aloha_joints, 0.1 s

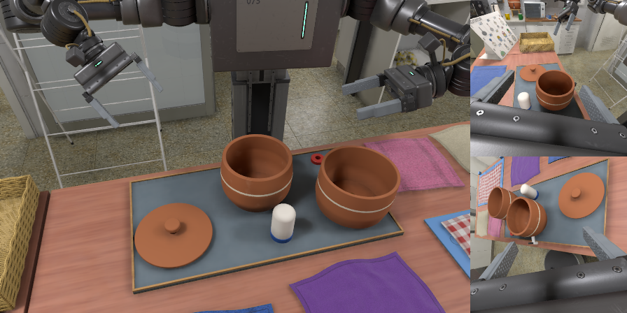R joints 87 84 -57 130 -68 25 -47, 420 -347 1142, 35 58 -73, 39 -80 -45, 110. L joints 73 46 -53 109 -49 31 -116, 505 94 1184, -5 -96 -29, -98 11 -19, 110. Torso joints 748. Base. Camera 1072 -185 1572, -74 6 -67, 8 100 0
[1.280, 0.808, -0.927, 1.897, -0.848, 0.535, -2.017, 1.00, 1.525, 1.468, -1.002, 2.271, -1.188, 0.432, -0.826, 1.00, 0.748, 0.000, 0.000, 0.000]

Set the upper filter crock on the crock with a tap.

[1.282, 0.808, -0.926, 1.897, -0.849, 0.537, -2.014, 1.00, 1.773, 1.329, -1.284, 2.233, -1.194, 0.402, -0.734, 1.00, 0.746, 0.000, 0.000, 0.000]
